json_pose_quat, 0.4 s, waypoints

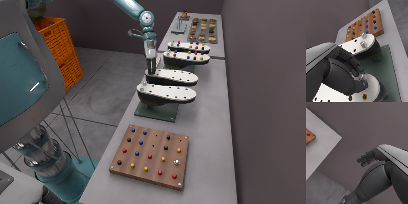R 407 -197 240, 0 0 -100, 100 0 0, 96, tips 15 -12 123, 21 106 124, 4 106 125. L 359 457 125, -1 1 -100, -57 82 1, 19, tips 15 -30 124, 23 -64 125, 6 -64 125. Base. Camera 627 -218 586, -26 68 -68, 94 34 -1
{"right": {"position": [0.407, -0.197, 0.240], "rotation": [0.000, -0.707, -0.707, 0.000], "gripper": 0.096, "thumb": [0.015, -0.012, 0.123], "index": [0.021, 0.106, 0.124], "middle": [0.004, 0.106, 0.125]}, "left": {"position": [0.359, 0.457, 0.125], "rotation": [0.002, 0.297, -0.955, -0.005], "gripper": 0.019, "thumb": [0.015, -0.030, 0.124], "index": [0.023, -0.064, 0.125], "middle": [0.006, -0.064, 0.125]}, "base": [0.000, 0.000, 0.000]}

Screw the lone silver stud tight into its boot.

{"right": {"position": [0.407, -0.196, 0.240]}, "left": {"position": [0.358, 0.457, 0.125], "rotation": [0.002, 0.522, -0.853, -0.002], "gripper": 0.018, "middle": [0.006, -0.063, 0.125]}}
